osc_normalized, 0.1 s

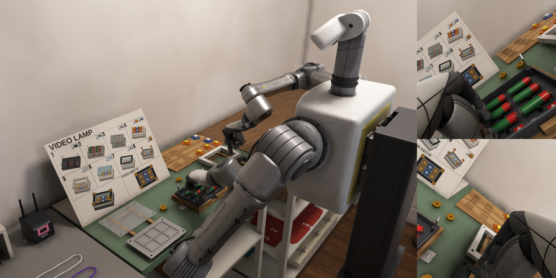R 504 -169 118, 0 0 -100, 100 0 0, 0, tips 22 47 87, 19 51 134, 7 47 80, -11 43 71. L 487 70 38, 24 -1 -97, -97 1 -24, 7, tips 16 -34 135, 17 -66 135, 7 -47 80, -11 -43 72. Base. Camera -246 914 830, 56 -70 -45, -78 -63 1

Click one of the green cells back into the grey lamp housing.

[0.000, 0.000, 0.000, 0.000, 0.000, 0.000, 1.00, 0.000, 0.000, 0.000, 0.000, 0.000, 0.000, 0.000, 0.000, 0.000, 0.000, 0.000, 0.000, 0.000, 0.000, 0.000, 0.000, 0.000, 0.000, 1.00, 0.000, 0.000, 0.000, 0.000, 0.000, 0.000, 0.000, 0.000, 0.000, 0.000, 0.000, 0.000, 0.000, 0.000, 0.000]
